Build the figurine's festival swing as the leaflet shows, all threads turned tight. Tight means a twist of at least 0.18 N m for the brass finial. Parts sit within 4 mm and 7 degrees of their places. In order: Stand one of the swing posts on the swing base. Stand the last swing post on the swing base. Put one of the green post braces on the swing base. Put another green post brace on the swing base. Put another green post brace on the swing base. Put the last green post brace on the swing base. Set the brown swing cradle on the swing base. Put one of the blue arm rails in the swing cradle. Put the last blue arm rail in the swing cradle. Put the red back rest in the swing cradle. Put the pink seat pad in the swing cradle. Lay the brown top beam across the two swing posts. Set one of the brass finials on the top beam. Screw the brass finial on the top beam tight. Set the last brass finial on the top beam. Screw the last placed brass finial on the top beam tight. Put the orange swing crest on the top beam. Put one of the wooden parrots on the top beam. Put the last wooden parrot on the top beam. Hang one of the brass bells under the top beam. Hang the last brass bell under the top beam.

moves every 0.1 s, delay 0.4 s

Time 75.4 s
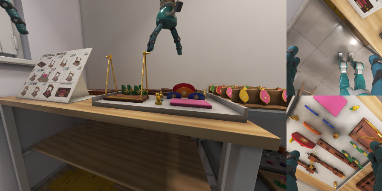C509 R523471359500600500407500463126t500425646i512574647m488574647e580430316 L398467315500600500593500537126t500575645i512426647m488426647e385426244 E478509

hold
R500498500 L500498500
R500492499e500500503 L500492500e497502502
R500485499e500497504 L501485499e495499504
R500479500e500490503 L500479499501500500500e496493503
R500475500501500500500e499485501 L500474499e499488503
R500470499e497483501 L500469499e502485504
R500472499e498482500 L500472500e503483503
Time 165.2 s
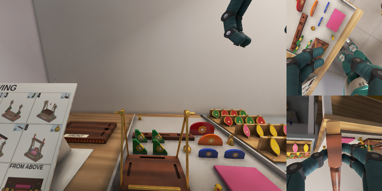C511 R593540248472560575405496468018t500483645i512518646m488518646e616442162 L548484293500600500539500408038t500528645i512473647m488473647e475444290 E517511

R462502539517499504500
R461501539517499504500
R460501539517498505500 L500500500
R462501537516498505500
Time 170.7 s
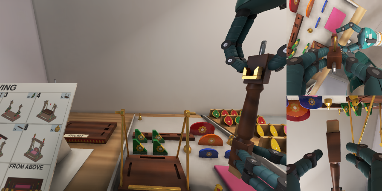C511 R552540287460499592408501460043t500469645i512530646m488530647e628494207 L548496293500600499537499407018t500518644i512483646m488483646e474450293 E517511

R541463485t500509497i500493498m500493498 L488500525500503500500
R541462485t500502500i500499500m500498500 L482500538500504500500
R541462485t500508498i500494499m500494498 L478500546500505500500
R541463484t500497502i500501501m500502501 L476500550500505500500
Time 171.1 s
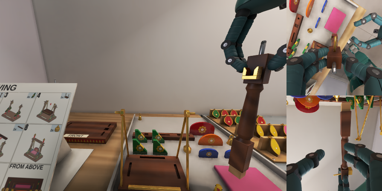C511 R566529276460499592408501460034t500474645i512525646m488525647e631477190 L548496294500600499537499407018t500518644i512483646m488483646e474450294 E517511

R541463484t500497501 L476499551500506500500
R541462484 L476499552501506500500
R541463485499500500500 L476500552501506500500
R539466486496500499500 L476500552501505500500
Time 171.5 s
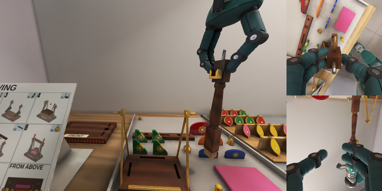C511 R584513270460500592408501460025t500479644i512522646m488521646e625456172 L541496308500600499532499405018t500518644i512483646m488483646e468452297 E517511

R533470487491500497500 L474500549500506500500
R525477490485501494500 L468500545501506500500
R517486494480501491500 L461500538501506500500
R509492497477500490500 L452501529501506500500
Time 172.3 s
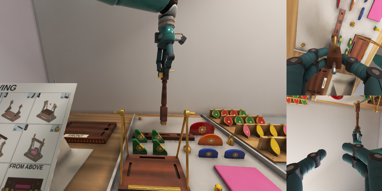C511 R612488259461523589408502460029t500476645i512523646m488523647e604431155 L517496350501600499516499401018t500518644i512483646m488483646e465455299 E517511

R499501501476500490500e497492511 L444501505500506500500
R499503502476500490500e499491518 L444503506500505500500
R500503502476501489500e500490523 L445502506500505500500
R500504502475501489500e500491529 L447504506499505500500
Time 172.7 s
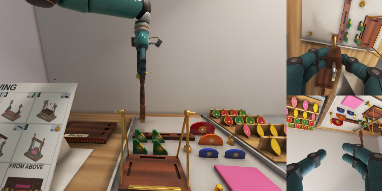C511 R614488258467559574409501459029t500476645i512523646m488523647e596420159 L494498356501600499507499400018t500518644i512483646m488483646e442456305 E517511

R499503502475501490500e501492532 L456501505499504500500
R499505502475500490500e502495536 L468502503499503500500
R499503502477500490500e503497535 L481499502500502500500
R499504502479500491500e504500534
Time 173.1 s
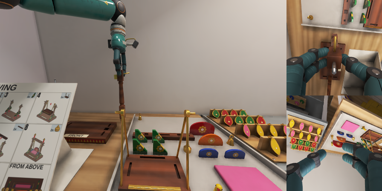C511 R614489258479585548409501459029t500476645i512523646m488523647e595417166 L470499359501600500499500400018t500518644i512483646m488483646e421457304 E517511

R499502502485500493500e504501525
hold
R500500500498500499500
R500500499500500500500 L500500499
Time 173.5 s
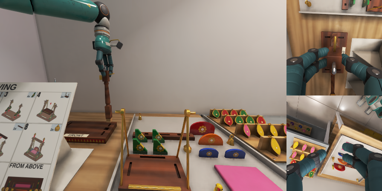C511 R614491258494599514409500459029t500476645i512523646m488523647e596414181 L455499360501600499494499400018t500518644i512483646m488483646e412457302 E517511

R500500500
L498501499501500500500
L493504497502499501500
L491508496
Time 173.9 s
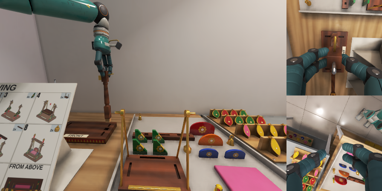C511 R614492258500600500409500459029t500476645i512523646m488523647e596415188 L455499360501600499494499400018t500518644i512483646m488483646e412457301 E517511

L494511498501499500500
L498510500
hold
L501501500
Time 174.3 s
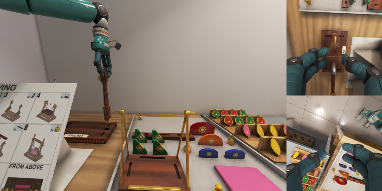C511 R614492258500600500409500459029t500476645i512523646m488523647e596415188 L453500360500600500494500400018t500518644i512483646m488483646e409457301 E517511

hold
hold
L500503500
L500506500
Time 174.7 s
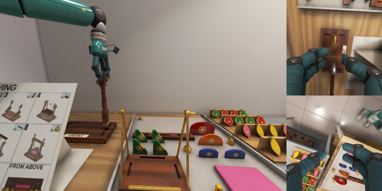C511 R614492258500600500409500459029t500476645i512523646m488523647e596415188 L452504359500600501495501400018t500518644i512483646m488483646e407459300 E517511

L500508500500500501500
L500507500
hold
hold
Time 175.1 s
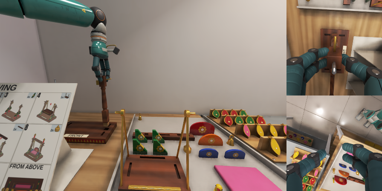C511 R614492258500600500409500459029t500476645i512523646m488523647e596415188 L452505359500600501495501400018t500518644i512483646m488483646e407459300 E517511

hold
L501501500
L501503500
L501504500
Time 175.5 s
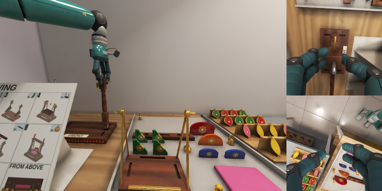C511 R614492258500600500409500459029t500476645i512523646m488523647e596415188 L452507359499600501495501400018t500518644i512483646m488483646e407460300 E517511

L500505500
L500505500
L500505500
L500504500
L500505500
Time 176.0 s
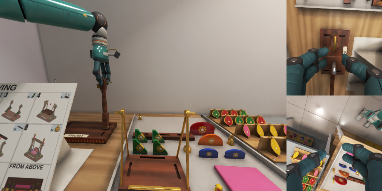C511 R614492258500600500409500459029t500476645i512523646m488523647e596415188 L453509359499600501495501400018t500518644i512483646m488483646e407461300 E517511

L500505500
L500505500
L500505500
L500505499
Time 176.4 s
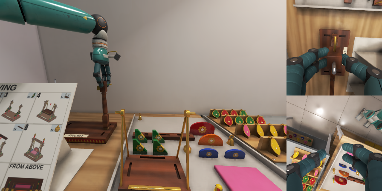C511 R614492258500600500409500459029t500476645i512523646m488523647e596415188 L453511359499600501495501400018t500518644i512483646m488483646e407462300 E517511

L500504499
L500504500t500477489m500521491
hold
L500504500
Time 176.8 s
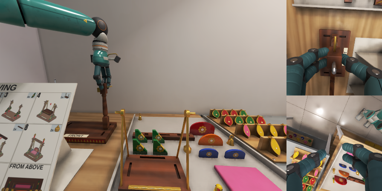C511 R614492258500600500409500459029t500476645i512523646m488523647e596415188 L453513359499600501495501400018t500518644i512483646m488483646e406463300 E517511

hold
hold
L500500501
hold
L500501500
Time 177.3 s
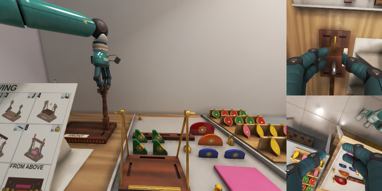C511 R614492258500600500409500459029t500476645i512523646m488523647e596415188 L453514359500600502495502400018t500518644i512483646m488483646e406463301 E517511

hold
L500500500
hold
hold
hold
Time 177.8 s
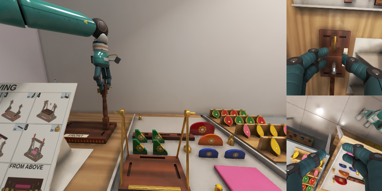C511 R614492258500600500409500459029t500476645i512523646m488523647e596415188 L453514359500600501495501400018t500518644i512483646m488483646e406463301 E517511

hold
L500501500t500488495i500511496m500511496
L499503500t500499500i500501500m500501500
Lt500501500i500499500m500499500
L499503500t500502500i500497500m500497500
Lt500503500i500496500m500496500
L500501500t500507500i500492500m500492500
Lt500507500
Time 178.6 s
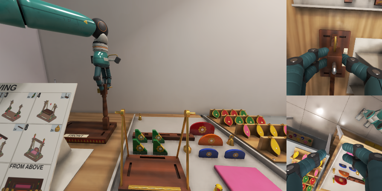C511 R614492258500600500409500459029t500476645i512523646m488523647e596415188 L453514359500600501495501400019t500519644i512482646m488483646e406463301 E517511

hold
Lt500502501
hold
hold
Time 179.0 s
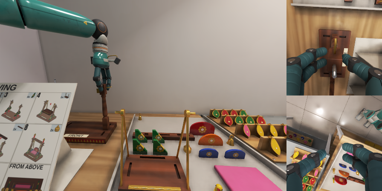C511 R614492258500600500409500459029t500476645i512523646m488523647e596415188 L452515359499600501495501400028t500523645i512478646m488478646e406464300 E517511

hold
L500496500
L500487500
L500478500
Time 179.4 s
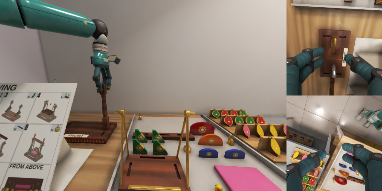C511 R614492258500600500409500459029t500476645i512523646m488523647e596415188 L452514359499600501495501400038t500528645i512473646m488473646e406464300 E517511

L500472500
L499470496500498500500
L496469489500495501500
L492469479499491502500
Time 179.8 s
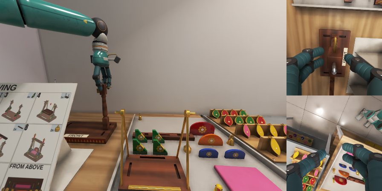C511 R614492258500600500409500459029t500476645i512523646m488523647e596415188 L452512359499600501495501400038t500528646i512473646m488473646e406463300 E517511

L488469469498486503500
L485474463498485504500e478479483
L484484461498485504500e476481481
L487492466498487503500
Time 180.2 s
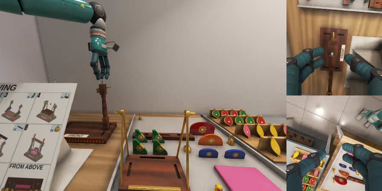C511 R614492258500600500409500459029t500476645i512523646m488523647e596415188 L452500357499600501498501400038t500528646i512473646m488473646e406457299 E517511

L491497475498491502500
L494500486498495501500
L497501495499498500500
hold
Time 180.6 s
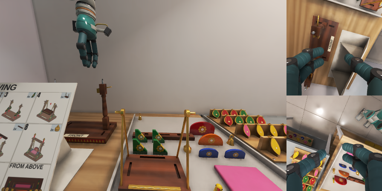C511 R614492258500600500409500459029t500476645i512523646m488523647e596415188 L446489343494600499519500402038t500528646i512473646m488473646e397450293 E517511

hold
hold
B501499495
B502496482
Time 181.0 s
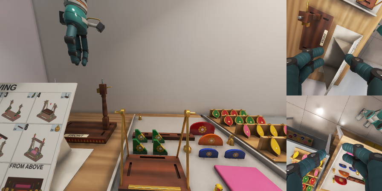C511 R614492258500600500409500459029t500476645i512523646m488523647e597415188 L443488335492600497528499404038t500528646i512473646m488473646e393449289 E517511

L501500500 B504492464
B506488448
B507485439
B507485438
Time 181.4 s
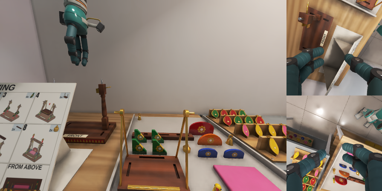C511 R614492258500600500409500459029t500476645i512523646m488523647e597415188 L443488335493600497528499404038t500528646i512473646m488473646e392449289 E517511

B506487445
B504491459
B502495477
B501498488
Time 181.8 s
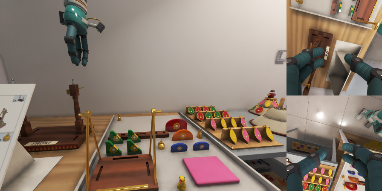C511 R614492258500600500409500459029t500476645i512523646m488523647e596415190 L443488335493600496528498404038t500528646i512473646m488473646e390449287 E517511

B503497483
B506493466
B509489449
B510487439
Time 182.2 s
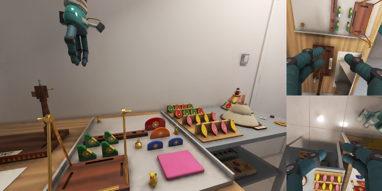C511 R614492258500600501409500459029t500476645i512523646m488523647e596415188 L443488335492600496528499404038t500528646i512473646m488473646e392449289 E517511

B510487438
B509489444
B507492457
B504495475
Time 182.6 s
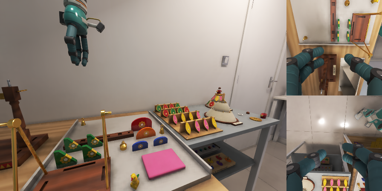C511 R614492258500600500409500459029t500476645i512523646m488523647e596415190 L443488335493600496528499404038t500528646i512473646m488473646e390449287 E517511

hold
hold
hold
hold
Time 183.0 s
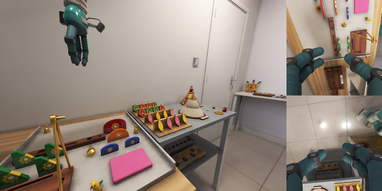C511 R614492258500600501409500459029t500476645i512523646m488523647e596415188 L443488335492600496528499404038t500528646i512473646m488473646e391449288 E517511

hold
hold
hold
hold
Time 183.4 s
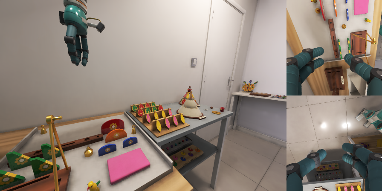C511 R614492258500600500409500459029t500476645i512523646m488523647e597415188 L443488335493600497528499404038t500528646i512473646m488473646e393449289 E517511

E507500
E529500
E561500
E588500
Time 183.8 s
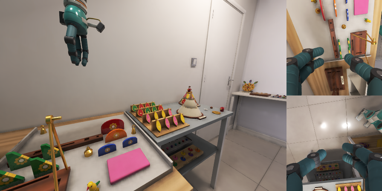C511 R614492258500600500409500459029t500476645i512523646m488523647e596415188 L443488335493600496528499404038t500528646i512473646m488473646e393449289 E517511

E598500
E586500
E556500
hold
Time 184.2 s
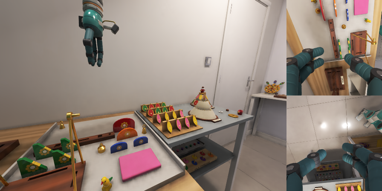C511 R617492241500600500404500473029t500476645i512523646m488523647e590415174 L459488342492600498513499401038t500528646i512473646m488473646e403449304 E525511

hold
hold
hold
hold
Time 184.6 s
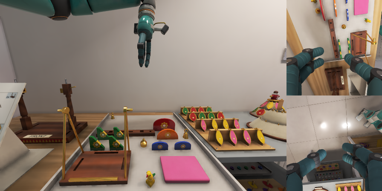C511 R615492201500600500400500506029t500476645i512523646m488523647e567415146 L500488348492600500480499402038t500528646i512473646m488473646e434449331 E545511

hold
L495507498500499500500t500495500i500504500m500504500
L489516495i500505500m500505500
L481526491500498501500t500494500
L475533488500496501500t500495500i500505500m500505500
L472538487500496501500i500505500m500505500
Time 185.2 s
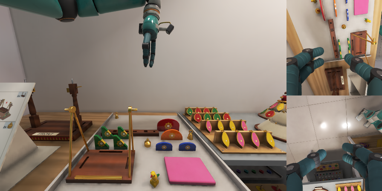C511 R615492198500600500400500509029t500476645i512523646m488523647e565415145 L502488348492600501478499403038t500528646i512473646m488473646e436449332 E546511

L471540487500496501500t500497499i500502500m500502500
L470541486500496501500t500490496i500507498m500507498
L470541486500495501500t500497499i500502500m500502500
L470541486501495501500t500494498i500505498m500505498
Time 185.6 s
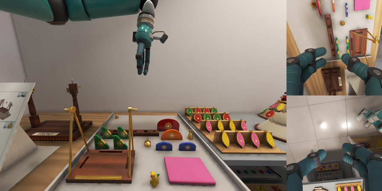C511 R615492198500600500400500509029t500476645i512523646m488523647e565415145 L495498345491600501481499402026t500521646i512478646m488478646e427452332 E546511

L470541486500496501500t500505502i500498501m500498501
L470541486500496501500i500498501m500498501
L471540486500496501500
L473538487500496501500
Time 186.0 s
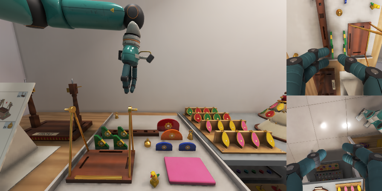C511 R615492198500600500400500509029t500476645i512523646m488523647e565415145 L482516339489599501488499401014t500514643i512483646m488484646e414455329 E546511

L475534489500496501500
L481526491500497501500
L488517494
L495508497
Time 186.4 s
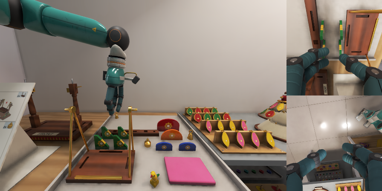C511 R615492198500600500400500509029t500476645i512523646m488523647e565415145 L469534333488599500494500400019t500518645i512482646m488482646e404457325 E546511

L498502500
hold
hold
L499508499
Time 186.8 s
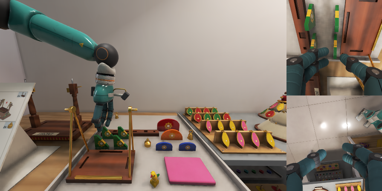C511 R615492198500600500400500509029t500476645i512523646m488523647e565415145 L461545329487599500498500400020t500519645i512482647m488482646e400458323 E546511

L498517498501500500500
L497523498
L498525499
L499522500e507505506
